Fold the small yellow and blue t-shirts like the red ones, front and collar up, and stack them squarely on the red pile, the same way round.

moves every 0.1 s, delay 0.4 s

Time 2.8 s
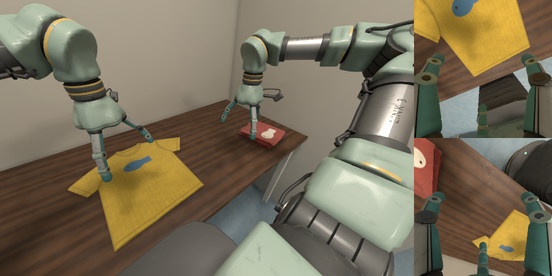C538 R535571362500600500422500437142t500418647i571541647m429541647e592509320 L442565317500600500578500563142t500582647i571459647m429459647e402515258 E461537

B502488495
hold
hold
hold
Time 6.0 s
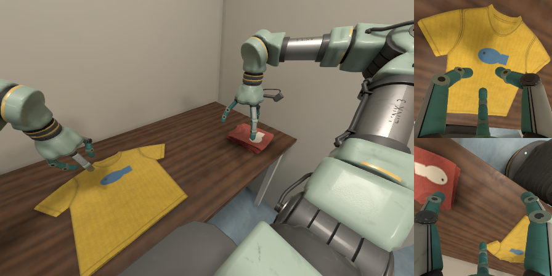C538 R536571363500600500422500437142t500418647i571541647m429541647e593510321 L396590328493597521499479598041t500533646i523487646m477487646e382539247 E461537

L467517506505480500500t500504502i508495503m491495503
L467517506505481500500
L466517506506481500500
L467517506505481500500
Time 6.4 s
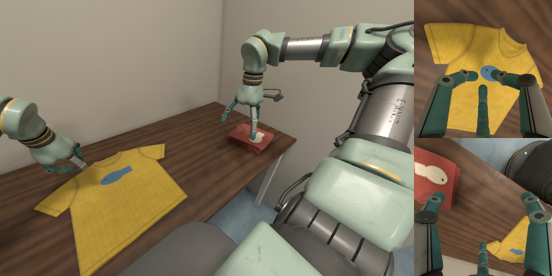C538 R536571363500600500422500437142t500418647i571541647m429541647e593510321 L384596331488596525476473593019t500522644i513492642m487492642e380544246 E461537

L469516505505483500500
L474513505504485500500
L480510503504488500500
L486506502503492500500
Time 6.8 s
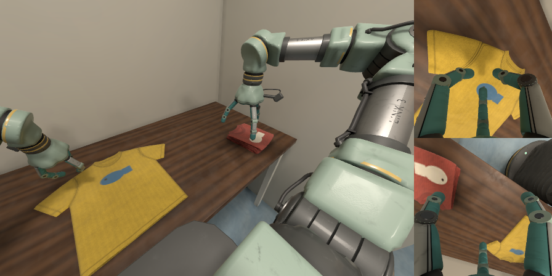C538 R536571363500600500422500437142t500418647i571541647m429541647e593510321 L372602333482595527455468583041t500529646i524486646m475486646e379550247 E461537

hold
L496500499501498500500
hold
hold
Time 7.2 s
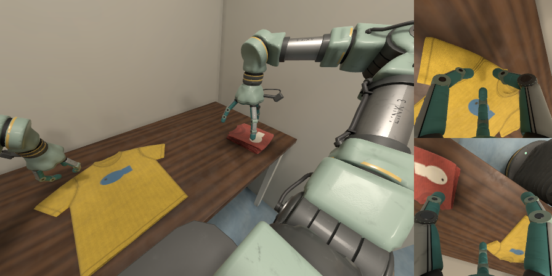C538 R536571362500600500422500437142t500418647i571541647m429541647e593510321 L364607335478593528443464574041t500529647i524486646m475486646e380553248 E461537

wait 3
L501498497
hold
hold
L500498498
hold
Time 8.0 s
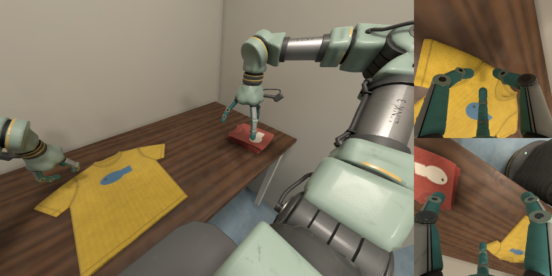C538 R536571362500600500422500437142t500418647i571541647m429541647e593510321 L363607335478593528441464573041t500529647i524486646m475486646e380554248 E461537

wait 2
R502499500500500501500
R504500502500501502500
R507502505500502504500
R510504507500502507500
